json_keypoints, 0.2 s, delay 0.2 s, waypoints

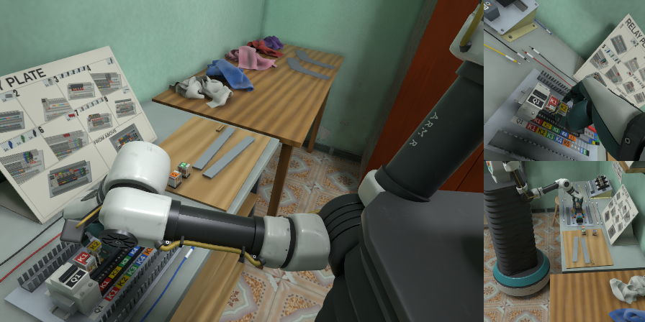R 500 -252 859, 0 0 -100, 91 -42 0, 14, tips 15 26 124, 15 64 125, 7 45 63, -10 43 56, -22 41 51. Base. Camera 302 112 1322, -9 -81 -57, -99 3 11
{"arm": {"points": [500.7, -252.2, 979.4, 485.0, -244.6, 859.5, 515.5, -258.9, 859.4], "thumb": [15.1, 25.7, 123.9], "index": [15.1, 63.9, 125.1], "middle": [6.6, 44.9, 62.9], "ring": [-10.4, 42.8, 56.0], "little": [-21.7, 41.5, 51.0]}, "base": [0.0, 0.0, 0.000]}

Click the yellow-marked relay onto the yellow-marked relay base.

{"arm": {"points": [499.5, -252.8, 979.8, 491.0, -247.7, 859.8, 509.1, -256.2, 859.8], "thumb": [16.0, 40.2, 120.8], "index": [17.3, 48.8, 120.3], "ring": [-10.7, 43.1, 55.8], "little": [-21.3, 41.4, 50.9]}, "base": [0.0, -0.1, 0.000]}
